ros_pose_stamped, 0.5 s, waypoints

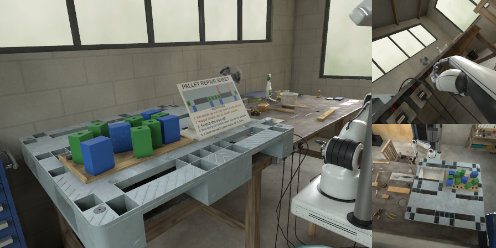R 312 -399 761, 95 30 5, 27 -92 27, 0, tips 47 111 134, 41 156 173, 7 57 91, -14 54 84, -31 53 78. Base. Camera -223 1093 1396, 72 -63 -28, -67 -74 -6
pose: {position: {x: 0.3116, y: -0.3995, z: 0.7613}, orientation: {x: -0.659, y: -0.196, z: -0.726, w: 0.009}}
gripper: {position: 0.0000}
thumb: {thumb_x: 0.0465, thumb_y: 0.1105, thumb_z: 0.1344}
index: {index_x: 0.0410, index_y: 0.1562, index_z: 0.1725}
middle: {middle_x: 0.0075, middle_y: 0.0575, middle_z: 0.0906}
ring: {ring_x: -0.0139, ring_y: 0.0537, ring_z: 0.0836}
little: {little_x: -0.0310, little_y: 0.0529, little_z: 0.0777}
base: {forward: 0.0000, left: 0.0000, turn_left: 0.000}

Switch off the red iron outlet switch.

pose: {position: {x: 0.3664, y: -0.3984, z: 0.7622}, orientation: {x: -0.659, y: -0.197, z: -0.726, w: 0.009}}
thumb: {thumb_x: 0.0458, thumb_y: 0.1106, thumb_z: 0.1343}
index: {index_x: 0.0409, index_y: 0.1561, index_z: 0.1726}
middle: {middle_x: 0.0075, middle_y: 0.0575, middle_z: 0.0905}
ring: {ring_x: -0.0141, ring_y: 0.0530, ring_z: 0.0835}
little: {little_x: -0.0307, little_y: 0.0529, little_z: 0.0776}
base: {forward: 0.0001, left: -0.0001, turn_left: 0.000}
